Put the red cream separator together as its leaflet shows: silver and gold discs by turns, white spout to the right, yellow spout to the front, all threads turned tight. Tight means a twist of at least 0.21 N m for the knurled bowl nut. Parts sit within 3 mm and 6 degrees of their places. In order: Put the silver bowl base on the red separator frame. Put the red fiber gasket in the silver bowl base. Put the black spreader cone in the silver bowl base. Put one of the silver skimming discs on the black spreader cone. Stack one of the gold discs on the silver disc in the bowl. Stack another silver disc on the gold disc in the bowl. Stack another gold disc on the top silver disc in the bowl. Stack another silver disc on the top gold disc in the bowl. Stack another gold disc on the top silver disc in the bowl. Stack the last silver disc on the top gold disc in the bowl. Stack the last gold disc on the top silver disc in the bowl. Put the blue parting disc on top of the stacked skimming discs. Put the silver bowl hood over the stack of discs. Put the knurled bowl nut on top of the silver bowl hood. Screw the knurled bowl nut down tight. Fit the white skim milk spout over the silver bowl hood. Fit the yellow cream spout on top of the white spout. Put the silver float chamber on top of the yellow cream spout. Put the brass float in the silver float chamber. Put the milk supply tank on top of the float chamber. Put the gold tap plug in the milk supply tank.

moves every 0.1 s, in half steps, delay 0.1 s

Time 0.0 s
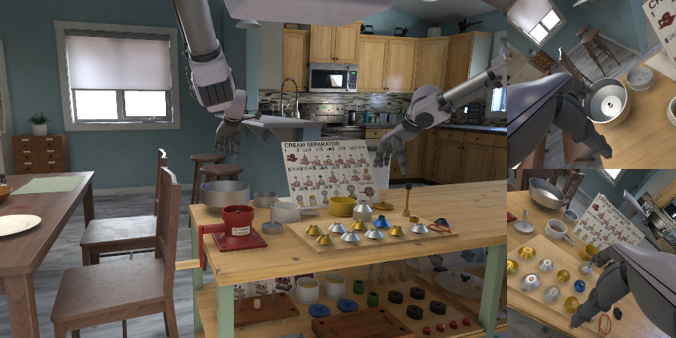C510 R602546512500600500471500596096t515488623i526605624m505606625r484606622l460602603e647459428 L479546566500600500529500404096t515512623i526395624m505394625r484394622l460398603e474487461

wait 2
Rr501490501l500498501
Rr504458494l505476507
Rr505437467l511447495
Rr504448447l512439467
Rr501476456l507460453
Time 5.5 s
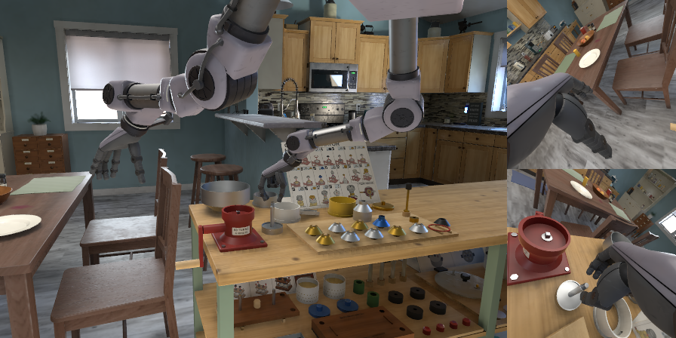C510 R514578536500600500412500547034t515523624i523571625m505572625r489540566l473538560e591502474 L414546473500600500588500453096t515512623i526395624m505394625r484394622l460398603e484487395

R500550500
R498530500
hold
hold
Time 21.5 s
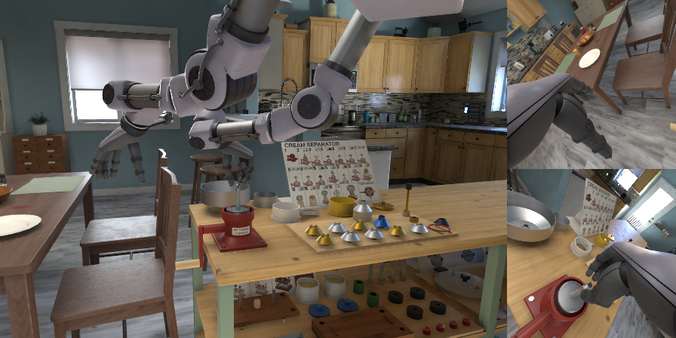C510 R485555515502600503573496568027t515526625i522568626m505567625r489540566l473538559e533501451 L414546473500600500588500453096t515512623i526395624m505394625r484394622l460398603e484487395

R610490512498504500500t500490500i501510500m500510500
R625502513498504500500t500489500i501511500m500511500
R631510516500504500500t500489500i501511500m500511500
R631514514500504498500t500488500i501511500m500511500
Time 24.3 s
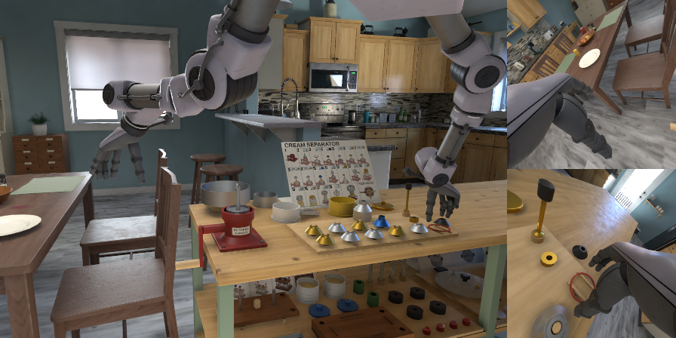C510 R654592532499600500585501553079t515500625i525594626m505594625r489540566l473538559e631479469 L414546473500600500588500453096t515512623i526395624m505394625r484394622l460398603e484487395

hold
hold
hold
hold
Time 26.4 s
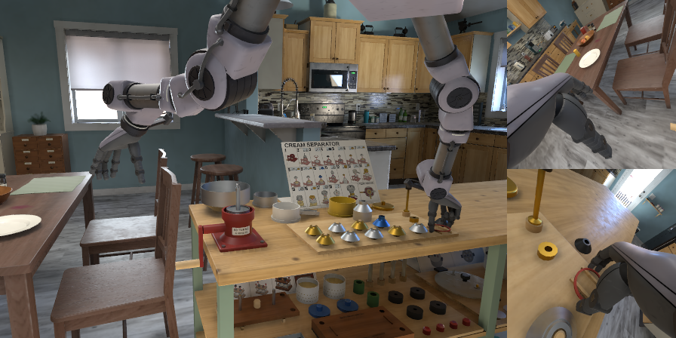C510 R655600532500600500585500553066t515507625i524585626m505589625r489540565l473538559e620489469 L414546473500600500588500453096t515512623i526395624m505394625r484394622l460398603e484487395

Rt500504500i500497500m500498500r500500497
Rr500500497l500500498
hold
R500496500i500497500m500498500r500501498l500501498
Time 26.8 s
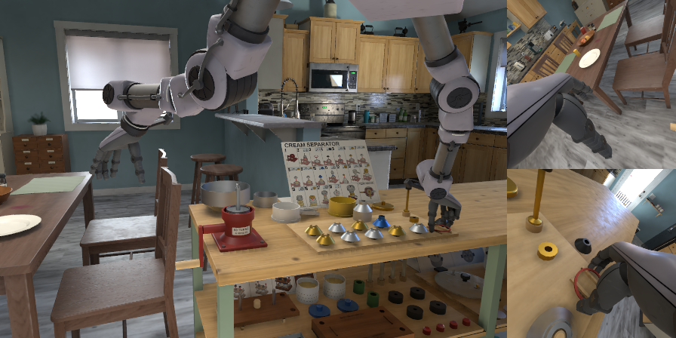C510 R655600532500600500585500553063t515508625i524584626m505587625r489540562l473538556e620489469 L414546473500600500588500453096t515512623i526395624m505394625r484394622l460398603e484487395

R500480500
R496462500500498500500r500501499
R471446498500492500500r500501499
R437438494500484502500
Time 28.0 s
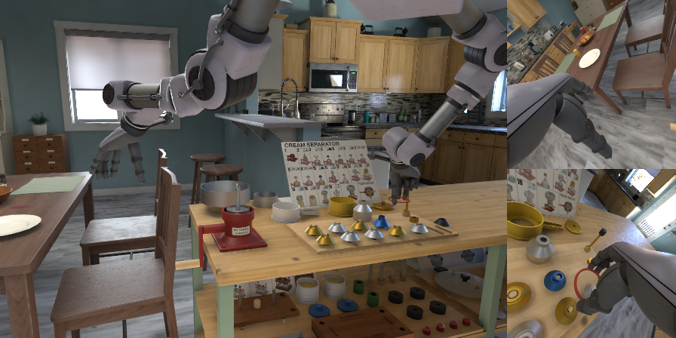C510 R614574528500600500559500581063t515508625i524584626m505586625r488542559l473539554e640466470 L414546473500600500588500453096t515512623i526395624m505394625r484394622l460398603e484487395

R373462488500466500500
R371464486500466502500
R369466486498466502500
R373470486498466500500
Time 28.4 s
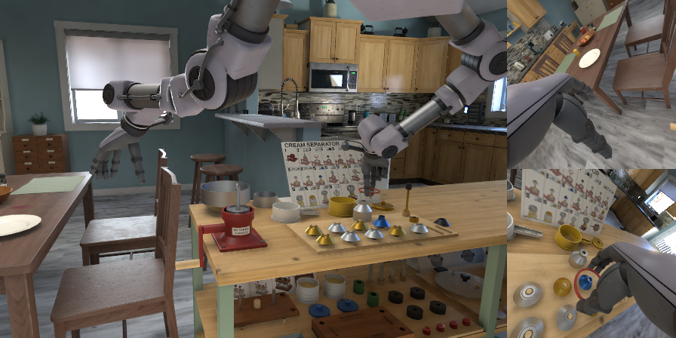C510 R587565525500600500538500593063t515508625i524584626m505586625r488542559l473539554e637472467 L414546473500600500588500453096t515512623i526395624m505394625r484394622l460398603e484487395

R373472486500466500500
R371474484500466500500
R373476486500466500500
R371478486500466502500
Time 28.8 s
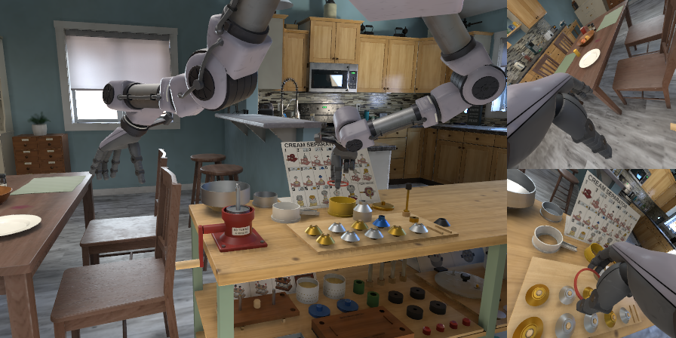C510 R561559522500600499515500599063t515508625i524584626m505586625r488542559l473539554e626487459 L414546473500600500588500453096t515512623i526395624m505394625r484394622l460398603e484487395

R371482486500466502500
R371484484500466500500
R371486484500464500500
R369486484500464500500
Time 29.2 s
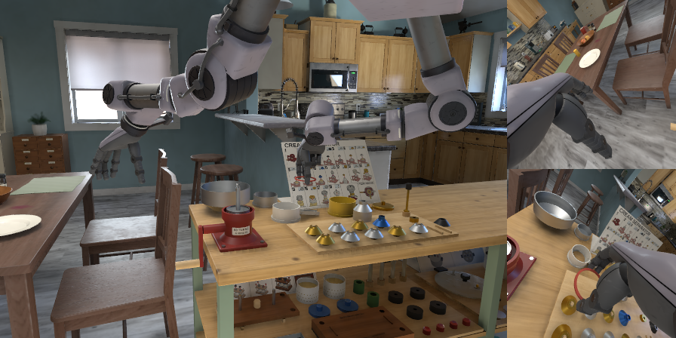C510 R534555519500600500491500600063t515508625i524584626m505586625r488542559l473539554e606502451 L414546473500600500588500453096t515512623i526395624m505394625r484394622l460398603e484487395

R371492486500466500500
R369494486500466502500
R369498486500464502500
R375504485500466502500
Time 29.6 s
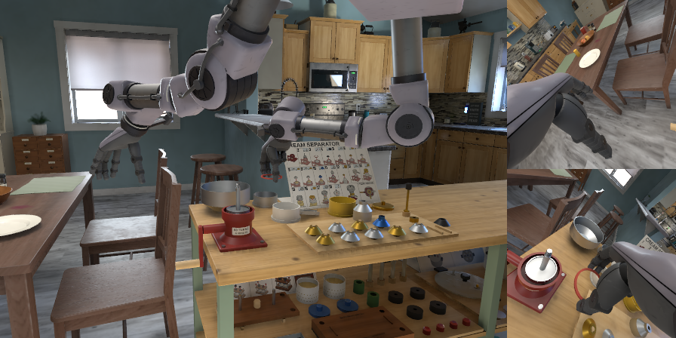C510 R507553517501600500466500594063t515508625i524584626m505586625r488542559l473539554e582509445 L414546473500600500588500453096t515512623i526395624m505394625r484394622l460398603e484487395

R402508488500474500500
R435512492500482500500t501504500
R469510496
R488504498498496502500
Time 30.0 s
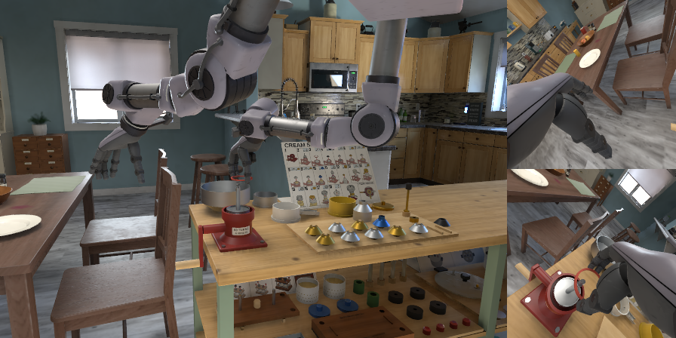C510 R487555514501600500449500586063t515508625i524584626m505586625r488542559l473539554e564510444 L414546473500600500588500453096t515512623i526395624m505394625r484394622l460398603e484487395

hold
R502500502
hold
R500504500
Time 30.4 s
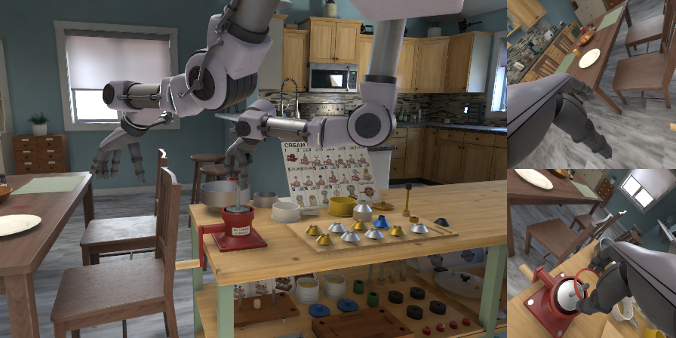C510 R485555514500600499447501585062t515508625i524584626m505586625r488542559l473539554e563510445 L414546473500600500588500453096t515512623i526395624m505394625r484394622l460398603e484487395

R500510500500500498500
R500526500
R500542500
R500550500
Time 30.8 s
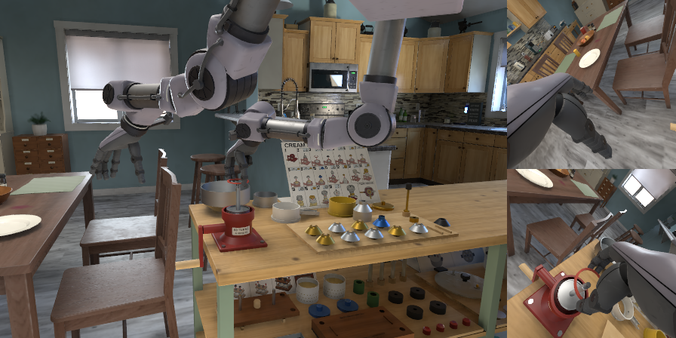C510 R485558514501600499447501585062t515508625i524584626m505586625r488542559l473539554e563510445 L414546473500600500588500453096t515512623i526395624m505394625r484394622l460398603e484487395

R500552500
R500552500
R500550500
R500548500
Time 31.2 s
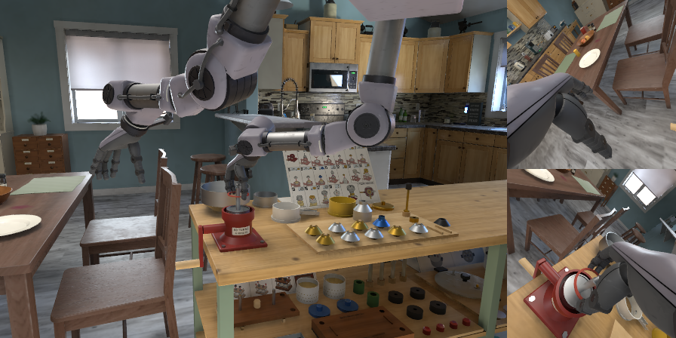C510 R485568514501600499447501585062t515508625i524584626m505586625r488542559l473539554e562510446 L414546473500600500588500453096t515512623i526395624m505394625r484394622l460398603e484487395

R500542500
R500528500
hold
hold
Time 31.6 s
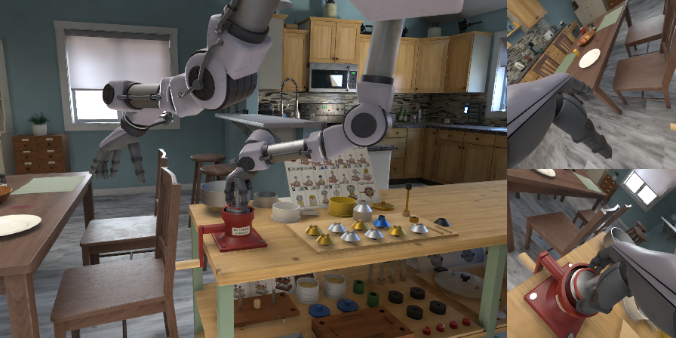C510 R485577514501600499447501585063t515508625i524584626m505586625r488542559l473539554e561510447 L414546473500600500588500453096t515512623i526395624m505394625r484394622l460398603e484487395

hold
hold
Rt499505500i500496500
R502502498t499503500i500497500
Rt500501500i500499500m500499500
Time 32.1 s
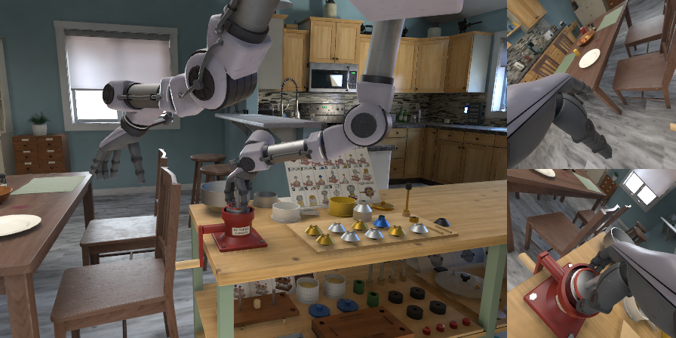C510 R485577514501600499447501585062t515508625i524584626m505586625r488542559l473539554e561510447 L414546473500600500588500453096t515512623i526395624m505394625r484394622l460398603e484487395

Rt501500500i500501500m500501500
Rt501499500
Ri500501500m500501500
Rt500498500i500501500m500501500
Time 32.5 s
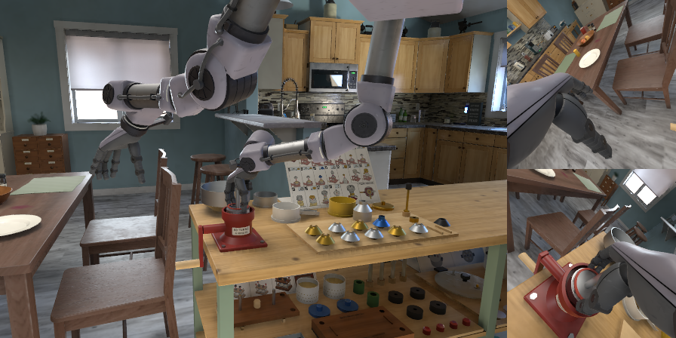C510 R485577514501600499447501585065t515507625i524585626m505587625r488542559l473539554e561510446 L414546473500600500588500453096t515512623i526395624m505394625r484394622l460398603e484487395

Rt500497500i500503500m500503500
Ri500503500m500504500
Rt500499500i500503500m500503500
Rm500501500
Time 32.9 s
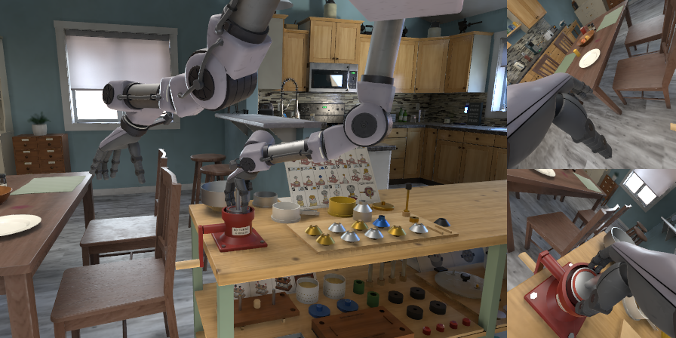C510 R485577514501600499447501585071t515504625i524588626m505591625r488542559l473539554e561510446 L414546473500600500588500453096t515512623i526395624m505394625r484394622l460398603e484487395

hold
Ri500499500m500499500
Ri500501500m500501500r500499502l500500502
Rt500499500m500501500r500499504l500499503
Rr500499505l500499504
R500496500i500501500r500499504
R500482500r500499503l500500502
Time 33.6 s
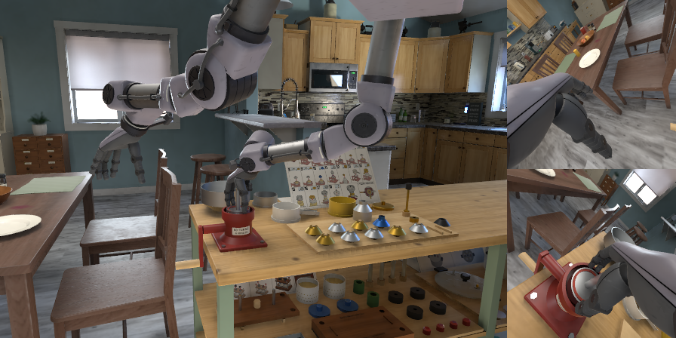C510 R485577514501600499447501585072t515504625i524590626m505591625r489541563l473538557e561510446 L414546473500600500588500453096t515512623i526395624m505394625r484394622l460398603e484487395

R500462500m500499500
R500436500l500500501
R500418500r500500501
R500408500
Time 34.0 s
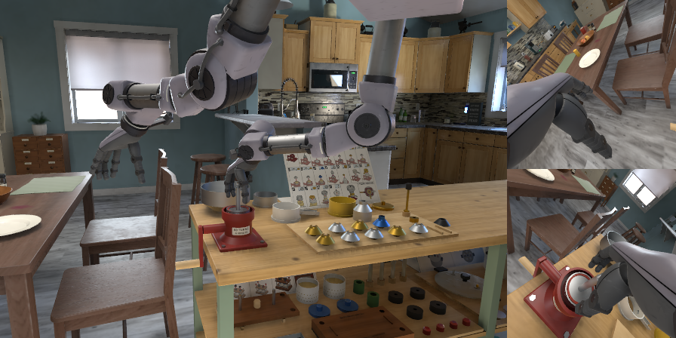C510 R485567514501600499447501585072t515503625i524590626m505591625r489540565l473538559e563510445 L414546473500600500588500453096t515512623i526395624m505394625r484394622l460398603e484487395

R500412500
R500444500
R498480500
R500498500
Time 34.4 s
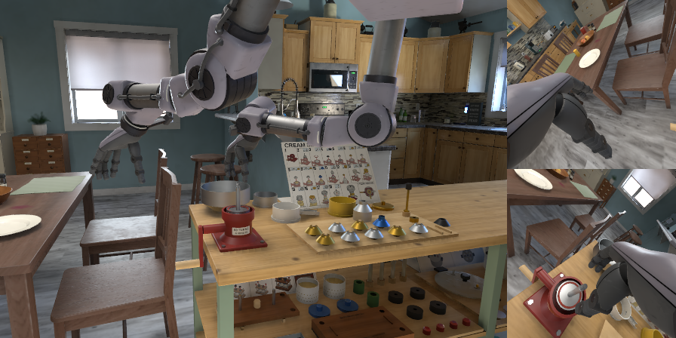C510 R485553514500600499447501585072t515503625i524590626m505591625r489540566l473538559e563510444 L414546473500600500588500453096t515512623i526395624m505394625r484394622l460398603e484487395

hold
hold
Rt500498500i500503500m500495499
Rt500493500i501507500m500478491
Rt500488499i501512500m500458470
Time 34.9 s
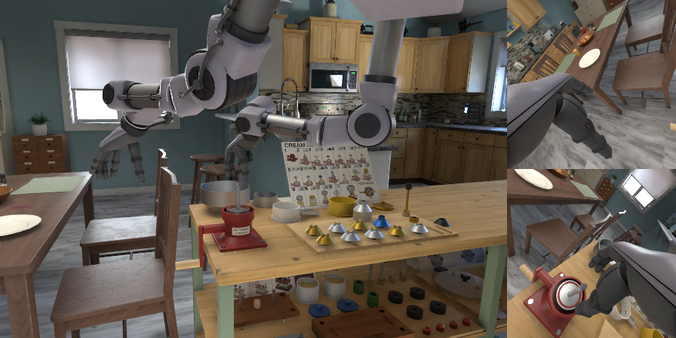C510 R485553514501600499447501585073t515502625i525592626m505588625r489540566l473538559e563510445 L414546473500600500588500453096t515512623i526395624m505394625r484394622l460398603e484487395

Rt500487498i501511499m500460455
Ri501507499
hold
Rm500498493
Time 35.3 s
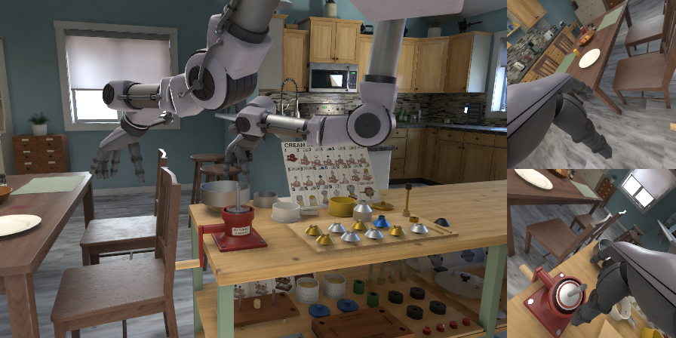C510 R485553514501600499447501585070t515489623i526605625m505544580r489540566l473538559e563510445 L414546473500600500588500453096t515512623i526395624m505394625r484394622l460398603e484487395

Rm500500495
B500500499
B504497492
B512493480
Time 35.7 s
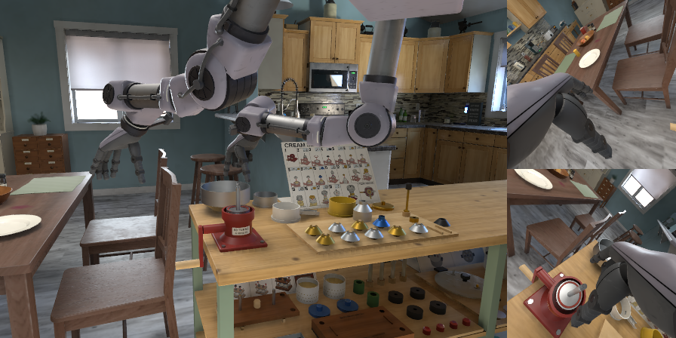C510 R485553514501600499447501585071t515488623i526605625m505543575r489540566l473538559e563510445 L414546473500600500588500452096t515512623i526395624m505394625r484394622l460398603e484487395

B521487464
B528482450
B534477439
B539474429
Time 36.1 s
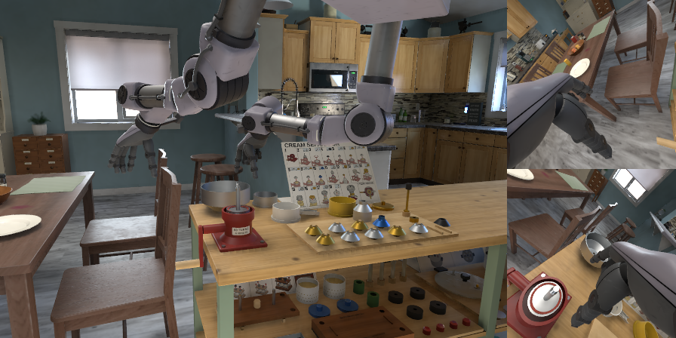C510 R494553530501600499457501590071t515488623i526605625m505543574r489540566l473538559e563510451 L419546497500600500582500443096t515512623i526395624m505394625r484394622l460398603e481487408

B542472424
B542472424
B540472426
B538473429
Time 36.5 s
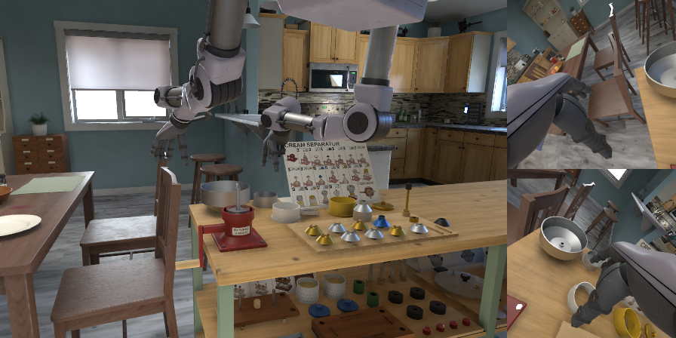C510 R516553557500600499477501597071t515488623i526605625m505543574r489540566l473538559e567510465 L436546541500600499568500427096t515512623i526395624m505394625r484394622l460398603e477487441

B534477439
B528482449
B521487462
B512492478
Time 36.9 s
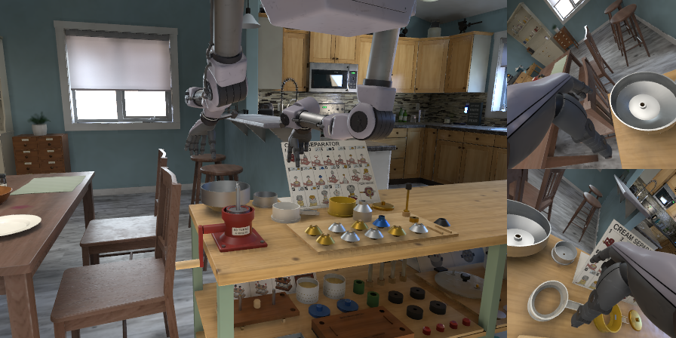C510 R538553576500600499494501600071t515488623i526605625m505543574r489540566l473538559e573510477 L456545573500600500555500416096t515512623i526395624m505394625r484394622l460398603e480487469

hold
hold
hold
hold
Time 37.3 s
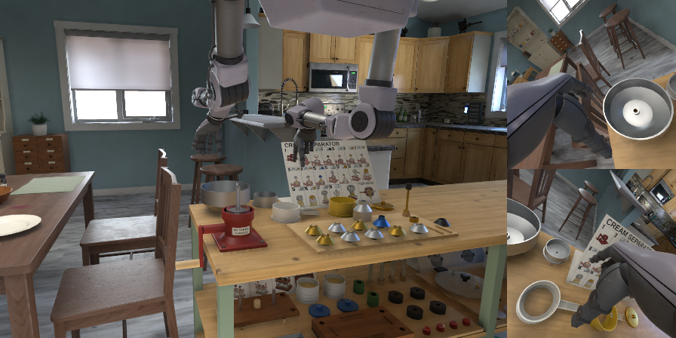C510 R541553577500600499496501600071t515488623i526605625m505543574r489540566l473538559e574510479 L459546577500600500553500415096t515512623i526395624m505394625r484394622l460398603e482487475

hold
hold
R520490496500504500500t500506501i500499500
R545480490502510500500t500509501i499496501
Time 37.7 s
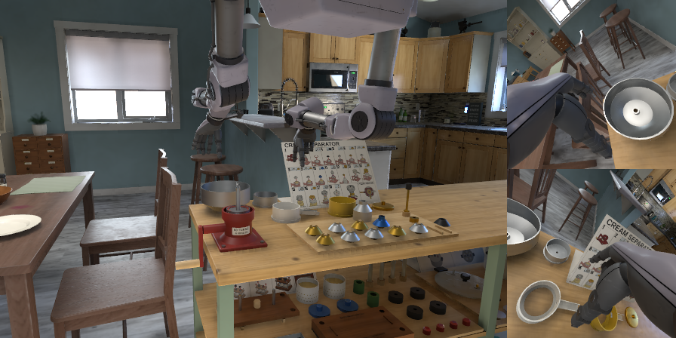C510 R541553578500600499496501600071t515488623i526605625m505543574r489540566l473538559e574510479 L459546577500600500553500415096t515512623i526395624m505394625r484394622l460398603e481487475

R581470484502520500500t500512501i499493501
R606468479502526500500t500511501i499491501
R622472477502528500500t500511500i499490500
R624482476502530500500t500511500i499490500
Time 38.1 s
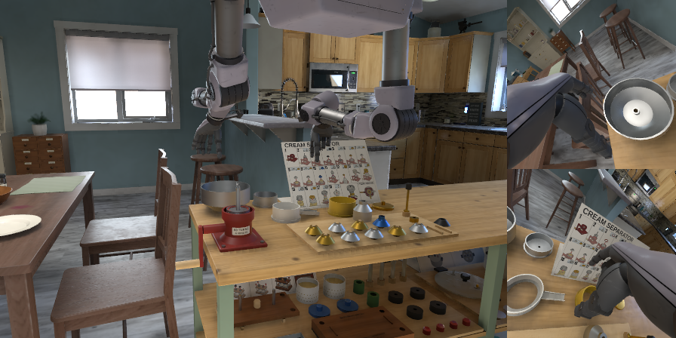C510 R559547574500600500511500599053t515502624i525596626m505543574r489540566l473538559e587510476 L459546577500600500553500415096t515512623i526395624m505394625r484394622l460398603e481487475

R626492476504530498500t500512500i499490500
R628500474504530498500t500512500i499489500
R628510474504530498500t500512500i499489500
R624518476502530500500t500509500i499490500
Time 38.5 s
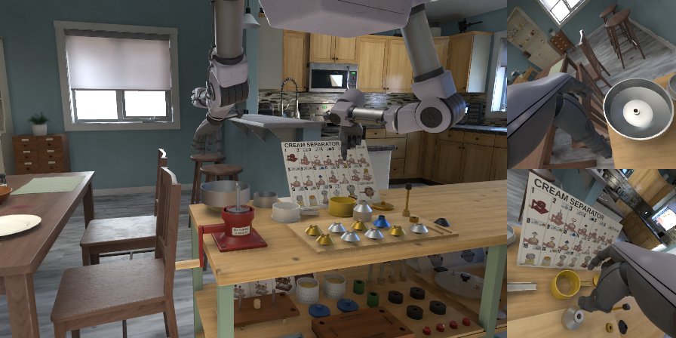C510 R585545569501600503532497595032t515516624i524582626m505543574r489540566l473538559e615503473 L459546577500600500553500415096t515512623i526395624m505394625r484394622l460398603e481487475

R624528476502530500500t500507500i499490500
R624532474504530498500t500507500i499490500
R620540475504530498500t500503500i499494500
R616546475502528498500t500503500i499494500
